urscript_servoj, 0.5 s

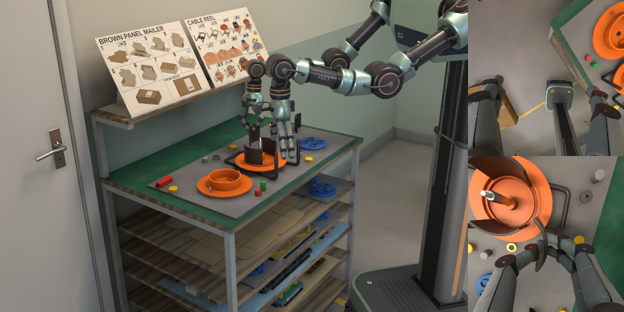R joints 36 7 59 11 -89 35, 627 -287 135, 11 7 -99, 78 -63 4, 0, tips 0 -8 145, 12 7 146, -12 6 147. L joints 52 0 55 0 -107 90, 657 237 269, 0 0 -100, 0 -100 0, 126, tips 0 75 145, 12 -74 147, -12 -74 147. Torso joints 903. Base. Camera 1051 1606 853, -17 -90 -40, -98 20 -4
servoj([0.6282, 0.1297, 1.0228, 0.1860, -1.5453, 0.6120]) # right
rq_move(255) # right
set_thumb([0.000, -0.008, 0.145]) # right
set_index([0.012, 0.007, 0.146]) # right
set_middle([-0.012, 0.006, 0.147]) # right
servoj([0.9151, -0.0018, 0.9568, -0.0032, -1.8696, 1.5719]) # left
rq_move(0) # left
set_thumb([0.000, 0.075, 0.145]) # left
set_index([0.012, -0.074, 0.147]) # left
set_middle([-0.012, -0.074, 0.147]) # left
set_torso([0.903])
set_base([0.000, 0.000, 0.0000])

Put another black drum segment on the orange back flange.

servoj([0.7658, 0.0116, 0.7790, 0.0459, -1.4117, 0.8858]) # right
set_thumb([0.000, 0.007, 0.137]) # right
set_index([0.012, -0.005, 0.141]) # right
set_middle([-0.012, -0.007, 0.140]) # right
servoj([0.9130, -0.0022, 0.9621, -0.0030, -1.8729, 1.5722]) # left
set_base([0.000, 0.000, -0.0001])
